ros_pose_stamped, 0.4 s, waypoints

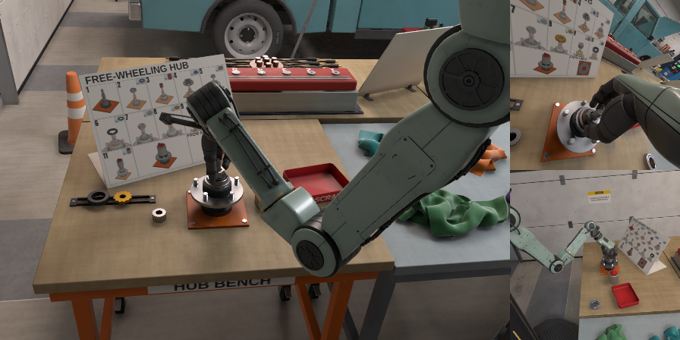R 627 -60 129, 1 1 -100, 51 -86 0, 39, tips 19 26 149, 31 85 150, 8 85 149, -14 48 80. Camera -103 557 774, 58 -59 -56, -68 -73 7
pose: {position: {x: 0.6268, y: -0.0598, z: 0.1293}, orientation: {x: -0.965, y: -0.262, z: -0.004, w: 0.003}}
gripper: {position: 0.0395}
thumb: {thumb_x: 0.0191, thumb_y: 0.0265, thumb_z: 0.1488}
index: {index_x: 0.0307, index_y: 0.0851, index_z: 0.1495}
middle: {middle_x: 0.0084, middle_y: 0.0850, middle_z: 0.1495}
ring: {ring_x: -0.0136, ring_y: 0.0481, ring_z: 0.0797}

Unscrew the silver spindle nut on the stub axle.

pose: {position: {x: 0.6268, y: -0.0597, z: 0.1313}, orientation: {x: -0.993, y: -0.121, z: 0.000, w: 0.001}}
gripper: {position: 0.0295}
thumb: {thumb_x: 0.0191, thumb_y: 0.0325, thumb_z: 0.1488}
index: {index_x: 0.0308, index_y: 0.0811, index_z: 0.1495}
middle: {middle_x: 0.0084, middle_y: 0.0810, middle_z: 0.1495}
ring: {ring_x: -0.0136, ring_y: 0.0485, ring_z: 0.0789}
